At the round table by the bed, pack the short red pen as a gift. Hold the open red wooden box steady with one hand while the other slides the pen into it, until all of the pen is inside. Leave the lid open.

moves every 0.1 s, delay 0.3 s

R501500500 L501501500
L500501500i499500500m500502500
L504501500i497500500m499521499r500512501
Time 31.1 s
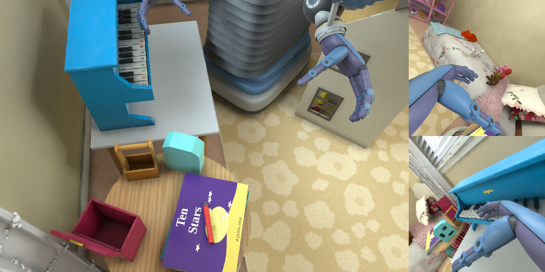C560 R474661448537531412407514466116t515473639i523611642m506611642r489612637e505704604 L567626347453519414413475542116t515527639i523389642m506389642r489388637e650527377

L505500500i495500500m498554482r499550491
Li494500500m500565458r500571464
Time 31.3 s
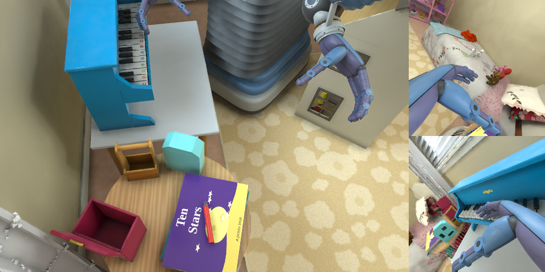C560 R473661448537531412407514466116t515473639i523611642m506611642r489612637e505704604 L566627347453519414413475542116t515527639i523389642m506389642r489388637e649528377

Li495500500m502546444r502557437
Lm502519462r502525448
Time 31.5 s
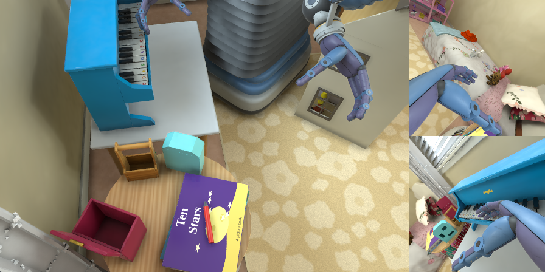C560 R473661448537531412407514466116t515473639i523611642m506611642r489612637e505704604 L567627347453519414413475542114t515527639i521389642m505406641r489399638e650528377

L501501499r502505476
Lm500501495r501500493
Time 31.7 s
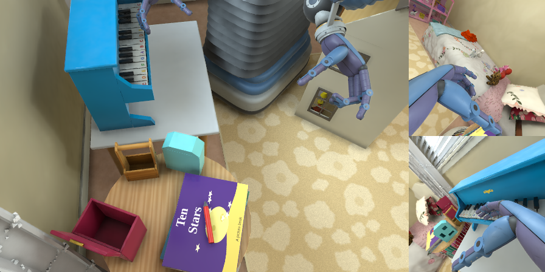C560 R474661448537531412407514466116t515473639i523611642m506611642r489612637e506704604 L567626347453519414413475542090t515527639i517389642m505456609r489456611e650527377

Lm500500498
Ri499500500m500498500
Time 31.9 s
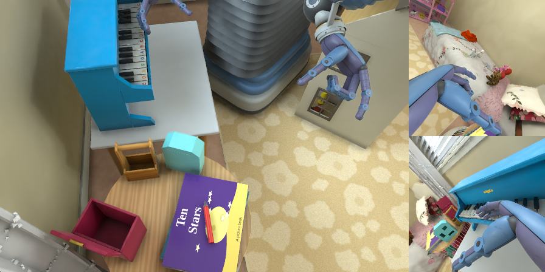C560 R474661448537531412407514466116t515473639i523611642m506611642r489612637e506704604 L567626347453519414413475542085t515527639i515389642m506465583r491469574e650527377

Ri497500500m499475498r500488501
Ri495500500m499442479r499450491
Ri494500500m500434453r500429464
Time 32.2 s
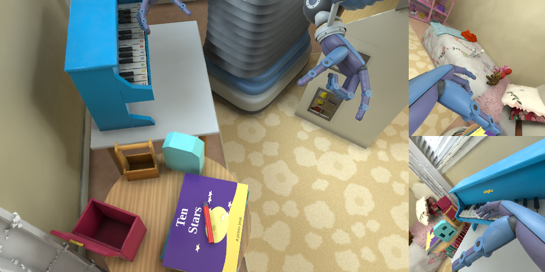C560 R474661448537531412407514466116t515473639i523611642m506611642r489612637e506704604 L567627347453519414413475542085t515527639i515389642m506466581r492468571e650527377

Ri495500500m501458451r502443437
Rm502485466r502475448
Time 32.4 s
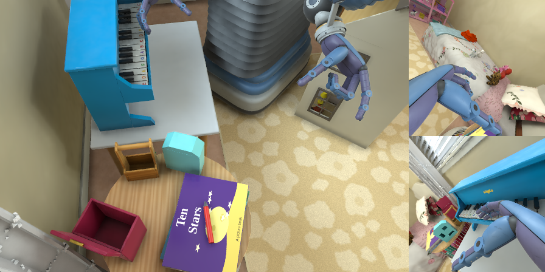C560 R474661448537531412407514466116t515473639i522611642m506602642r489608638e506704604 L567627347453519414413475542085t515527639i515389642m506466581r492468571e650527377

hold
Rm500499493r501500493
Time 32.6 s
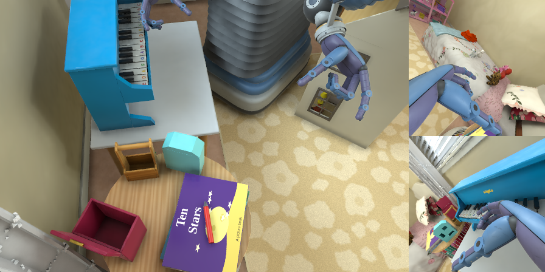C560 R474661448537531412407514466092t515473639i518611642m505550617r489556624e506704604 L567627347453519414413475542085t515527639i515389642m506466581r492468571e650527377

Rt500501500 Lt500499500
R501500498t500504502i500496500 L502500499502499502500t500496501i500504500
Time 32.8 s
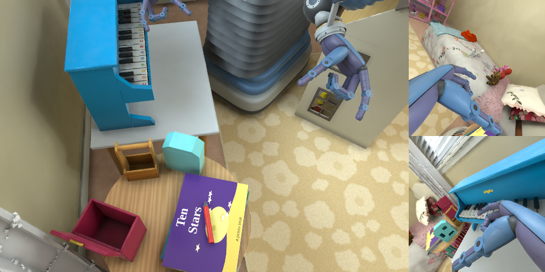C560 R474661448537531412407514466085t515473639i515611642m506535588r491532578e506704604 L567627347453519414413475542085t515527639i515389642m506466581r492468571e650527377

R501499496501500501500t500507503i500493500 L502499496505498505500t500493502i500508500
R502498495502500502500t500509502i500490500 L504497493508496508500t500491502i500510500
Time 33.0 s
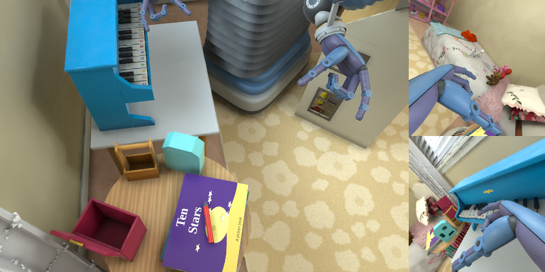C560 R474661448537531412407514466085t515473639i515611642m507535582r491531572e506704604 L567627347453519414413475542085t515527639i515389642m506466581r492468571e650527377

R502497494t500510501i500490500 L505496491511495511500t500490502i500510500
R503497493502500502500t499508502i500490500 L506496490512494512500t500491503i500510500
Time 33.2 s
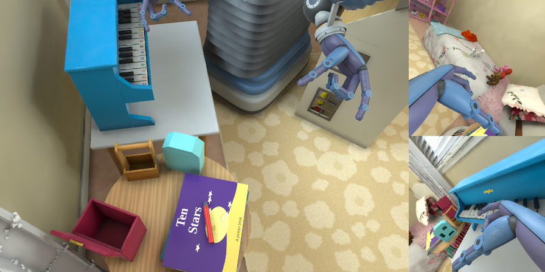C560 R474661448537531412407514466083t515474639i515610642m506534581r491532571e506704604 L567626346453519414413474541083t515526639i515390642m506466581r492468571e651528378

R503497492502500502500t500510500i500490500 L507496489513493513500t500490501i500510500e532510515
R502497492502499502500t500509500i500490500 L507496489513493513500t500489500i500510500e532512515
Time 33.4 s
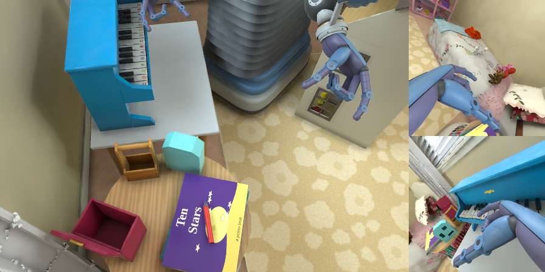C560 R474660447537532413407513466073t515481641i515603642m506534581r492532571e505705602 L567626345455521414413467537074t515520640i515397642m506466581r492468571e656528380

R502498494t500508499i500490500 L507496490513493512500t500490498i500510500e527512513
R502498494502500501500t500506500i500490500e489500496 L508496490513493512500i500510500e525511514
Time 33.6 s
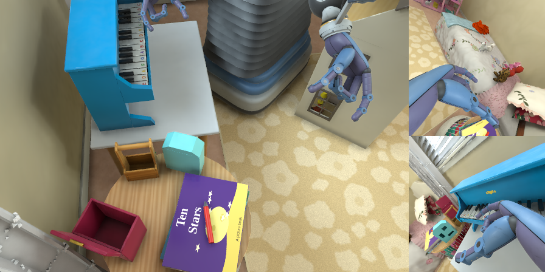C560 R474660445536534413407513466063t515487642i515596642m506534581r492532571e505705599 L568625343456525414415456530064t515514642i515404642m506466581r492468571e664530383

R502497492502500502500t500507498i500490500e483500495 L509497491513493512500i500510500
R502498492502500502500t500507499i500495500e478500496 L510498492513493512500t500495499i500510500
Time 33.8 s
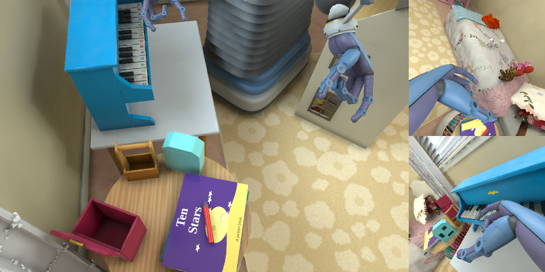C560 R474659443536536414407512466053t515494642i515589642m506534581r492532571e504706596 L570625341458530414419445521052t515505644i515411642m506466581r492468571e673534387

R502498493502500501500t500506501i500495500e477498499 L510497492513493512500t500494501i500510500
R502498493502500501500t500505501i500496500e482498497 L510497492513493513500t499492501
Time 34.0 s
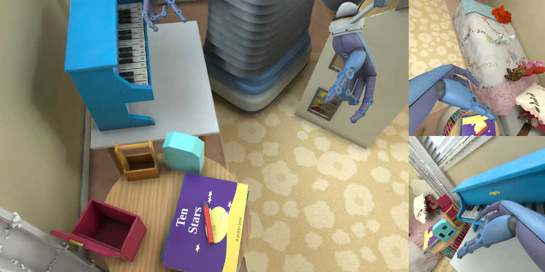C560 R475659442536537414407512466048t515495643i515582642m506534581r492532571e502706594 L571624339460534415423437511047t515504644i515418642m506466581r492468571e679538390

R502497493502500502500t500505501e488499494 L511498492512493513500t499490501i500505500
R503497492502500502500t500504500 L511501493512492513500t500489501i500504500
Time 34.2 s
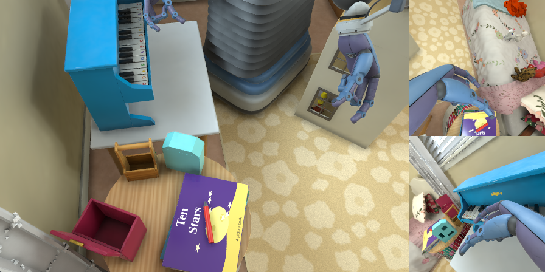C560 R475658441536538415407511466040t515500643i515577642m506534581r492532571e499706592 L573624337461539417429430500040t515500643i515424642m506466581r492468571e685542394

R503497491502500502500t499504500 L511502494511492513500t500499500i500501500
R502497491502500502500t499500500i500498500 L509505495510491513500t499497501i500505499m500501498r500500498
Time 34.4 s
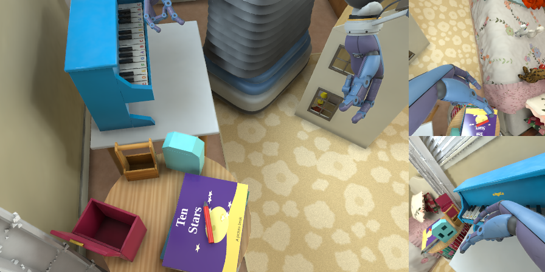C560 R475658439535540415407511466036t515503643i515574642m506535580r492532571e495706590 L574623336462543418436424490033t515496643i515430642m506465581r492468571e690545397

R502497492502500502500t499503501i500495499m500499498r500500498 L507508496509491513500t499498500i500501500m500501500r500500499
R503497491503500502500t500502500i500501500m500499500r500500499e489500491 L502514495508490514500t499496500r500500501
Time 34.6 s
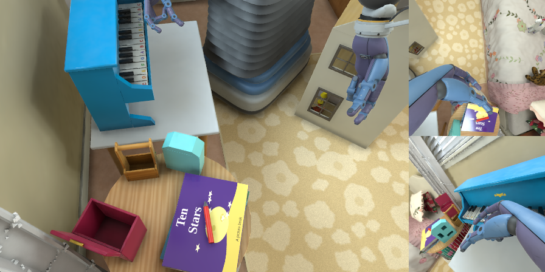C560 R475657438535542416406510466033t515506644i515573642m506535580r492532571e494707588 L576623334462547420445419479026t515490644i515433642m506465580r492468571e693546400

R503496490503500502500t500503500i500499500e481498489 L497517495507489515500t499496500r500500501
R503497490503500502500i500503501r500500501e477497491 L491522493506488514500t499495500
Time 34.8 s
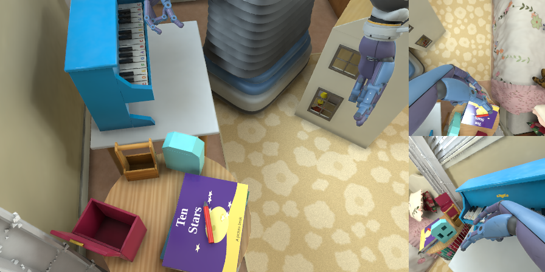C560 R475657436534543417406509466032t515507644i515573642m506535580r492532571e493707584 L578624333462549421454416470026t516490644i515434642m506465580r492468570e695545402

R502497491502500502500e477497493 L485526491505488513500t499495500
R502498492502500501500e481497494 L481526490505488511500t499498500i500503499
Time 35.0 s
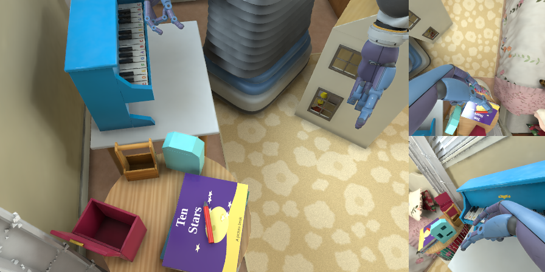C560 R476656434534545417406508466030t515508644i515570642m506535580r492532569e492707581 L578626332463550421465414462024t516489644i515435642m506464580r492468570e696546403

R502498493502500501500 L482522490505490509500t499497500i500504499m501501497r500500497
R502497493 L484519490505491507500t499500500i500499500m500501500r499500500e488585487
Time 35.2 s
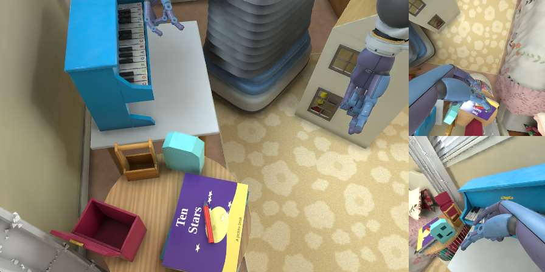C560 R476655432533548418406508467030t516508644i515572642m506535580r492532570e488707578 L576631330465550421478413455023t516487644i515434642m506464580r492468571e697552401

R502497493501500502500 L482519490506490507500t499495501i500502500m500502499r500500499e481583487
R502498493502500502500e485497494 L475523487508488507500t499498500i500498501m500501501r500500502e469585484
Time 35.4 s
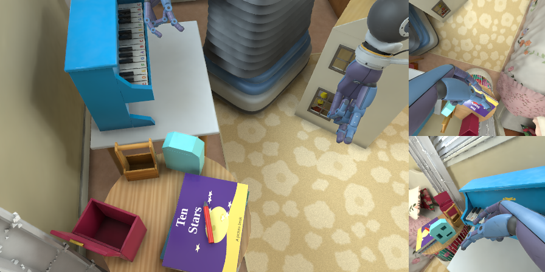C560 R476655430532549419406508467030t516508644i515573643m506535580r492532570e484706575 L572637328468550420490414450021t516486644i515435642m506464580r492468571e696566397

R502497492502500502500e478495493 L471525485510487507500
R502497490502500502500e476493491 L470523484511486506500m500501501r500500501
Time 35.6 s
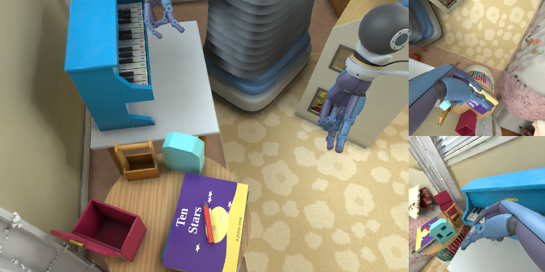C560 R477654428532550420406507467030t516508644i515573643m506535580r492532570e483706573 L568640326471552420498416446020t516485644i515437641m506464579r491468569e695582395

R503498490503500501500t499501500e481495489 L473522484511486505500
R503497490503500501500e488496488 L474520485512486505500t499498500
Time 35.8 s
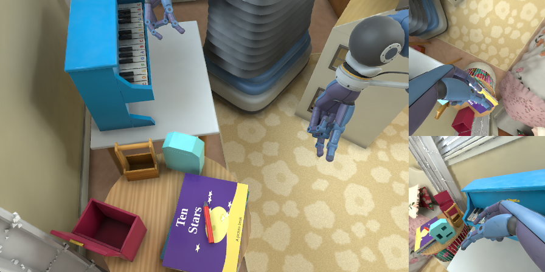C560 R477654427531552420406506467030t516508644i515573643m506535580r492532570e482706570 L564645323475555420507419442018t516484645i515436642m506464580r491468570e689599392

R503496489502500502500e490496487 L475519485512486504500
R503496488503500502500e486495486 L476518485512486504500
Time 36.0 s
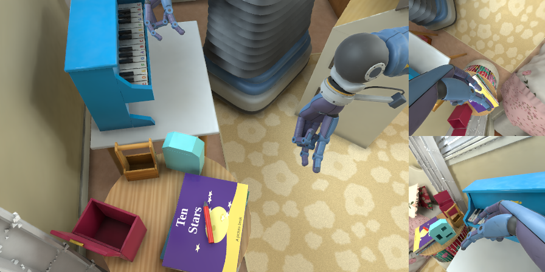C560 R477653425530553421406506467030t516508644i515573643m506535580r492532570e477705567 L557651320481561423517425436020t516485644i515435642m506464580r491468571e681614389

R503496488503501502500e481493485 L477517486512486504500
R502497488503501502500e479492487 L479515486512486504500
